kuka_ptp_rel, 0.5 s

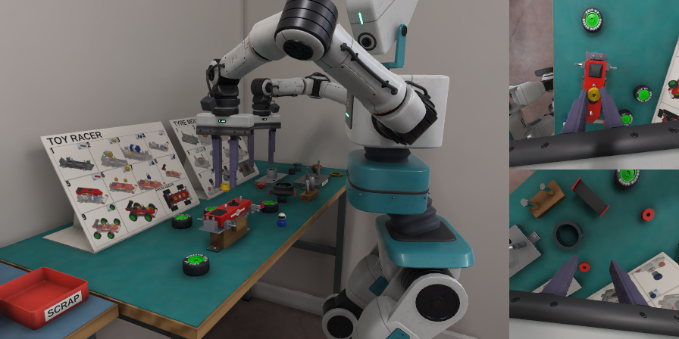R joints 108 56 -102 112 -80 89 -65, 420 -251 118, 0 0 -100, 87 50 0, 63. L joints 130 38 -125 105 118 -75 140, 442 193 155, 0 0 -100, 100 -6 0, 24. Torso joints 301. Base. Camera 230 1056 392, 16 -96 -22, -99 -16 1

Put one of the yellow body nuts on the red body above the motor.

R: PTP_REL {A1 0.03, A2 0.01, A3 0.01, A4 0.06, A5 0.00, A6 0.01, A7 0.06}
L: PTP_REL {A1 -2.12, A2 0.31, A3 -1.20, A4 1.19, A5 -2.43, A6 2.69, A7 1.60}
L: GRIP(21.7)
